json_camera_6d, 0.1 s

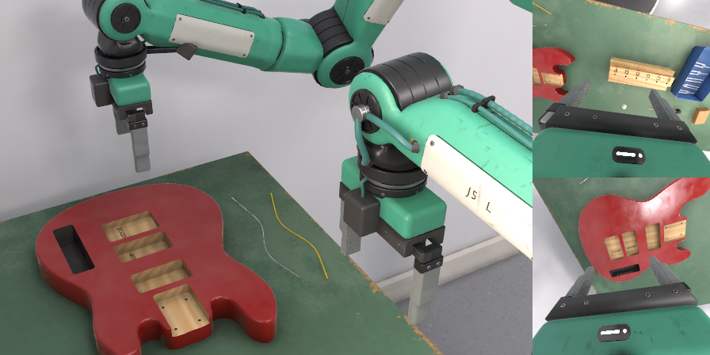R -196 -49 1123, 1 83 56, 38 52 -77, 102. L 122 102 802, 1 83 56, 48 49 -73, 110. Base. Camera 802, -1 -83 -56
{"right": {"position": [-0.196, -0.049, 1.123], "rotation": [0.924, -0.222, 0.311, 0.382, 0.517, -0.766], "gripper": 0.102}, "left": {"position": [0.122, 0.102, 0.802], "rotation": [0.880, -0.276, 0.388, 0.476, 0.492, -0.729], "gripper": 0.110}, "base": [0.000, 0.000, 0.000]}

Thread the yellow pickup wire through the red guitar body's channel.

{"right": {"position": [-0.166, -0.040, 1.128], "rotation": [0.970, -0.144, 0.194, 0.242, 0.543, -0.804], "gripper": 0.097}, "left": {"position": [0.123, 0.102, 0.802], "rotation": [0.880, -0.274, 0.389, 0.476, 0.493, -0.729], "gripper": 0.110}, "base": [0.000, 0.000, 0.000]}
